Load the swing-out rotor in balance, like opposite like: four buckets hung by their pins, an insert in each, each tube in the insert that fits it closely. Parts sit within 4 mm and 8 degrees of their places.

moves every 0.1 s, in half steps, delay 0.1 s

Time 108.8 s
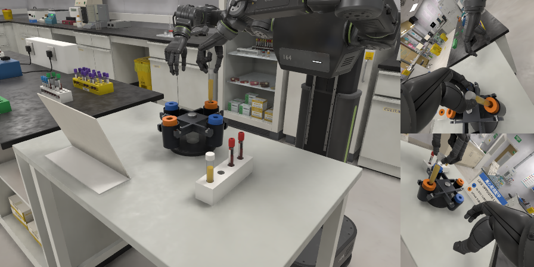C524 R480562528499600500461500408053t513506605i520572605m506572605r491534555l482533550e506524623 L507555490501600499595499468015t513476605i520448605m506448605r492466551l482466546e587502436

L504544500
L504544500
L504542500e493516500
L503536499
L503530499
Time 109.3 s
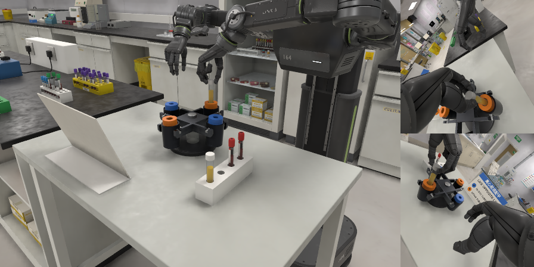C524 R480562528499600500461500408053t513506605i520572605m506572605r491534555l482533550e506524623 L507563490502600500595498468015t513476605i520448605m506448605r492466551l482466546e585506435

L503522499
L504514500
L504508500
hold
hold
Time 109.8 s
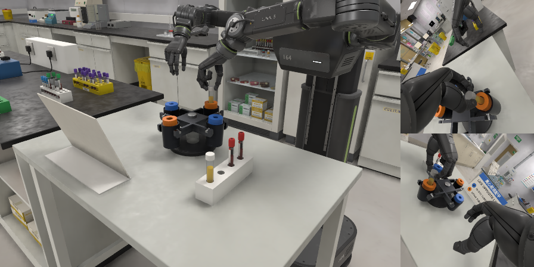C524 R480562528499600500461500408053t513506605i520572605m506572605r491534555l482533550e506524623 L507567490502600500595498468015t513476605i520448605m506448605r492466551l482466546e585508435

hold
hold
hold
hold
hold
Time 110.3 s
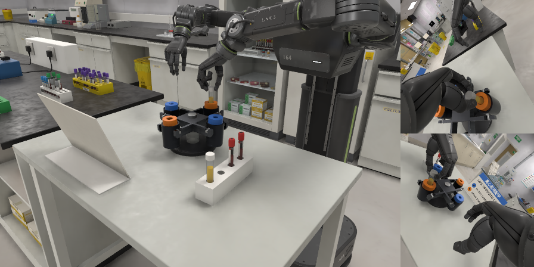C524 R480562528499600500461500408053t513506605i520572605m506572605r491534555l482533550e506524623 L507567490502600500595498468015t513476605i520448605m506448605r492466551l482466546e585508435

hold
hold
hold
hold
Lm500502499
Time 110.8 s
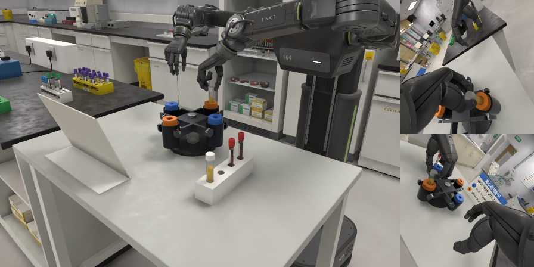C524 R480562528499600500461500408053t513506605i520572605m506572605r491534555l482533550e506524623 L507567490502600500595498468015t513476605i520448605m506448605r492466551l482466546e585508435

L503496499t500498500m500501500
Lt500501500i500499500m500499500
L503492499m500499500
L503478499t500502500i500498500m500498500
L503462495t500503500i500497500m500498500
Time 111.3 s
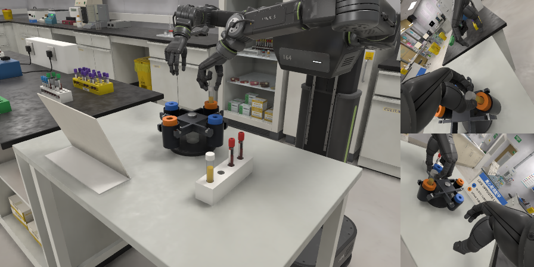C524 R480562528499600500461500408053t513506605i520572605m506572605r491534555l482533550e506524623 L507567490502600500595498468018t513477605i520447605m506446605r492466551l482466546e585507435

L502452468500498500500t500505500i500494500m500495500
L501454432499496502500t500509500i500489500m500490500r500500502l500500501
L501470391499492502500t500509500i500488500m500488500r500501502
L500486362500490500500r500501502l500500501e555514459
L499504345500486500500r500500503l501501503e555526459
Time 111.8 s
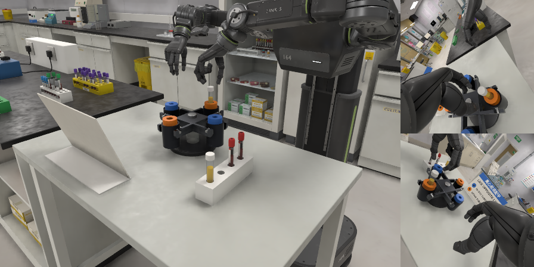C524 R480562529499600500461500408053t513506605i520572605m506572605r491534555l482533550e506524623 L507559479501600499595499470039t513487605i520435605m506435605r492467553l482466547e592506430

L498512340500484500500e549528465
L499518338499484502500l500500501e544532469
L499520338499484502500l500500501
L500522336499484502500
L500522336499482502500
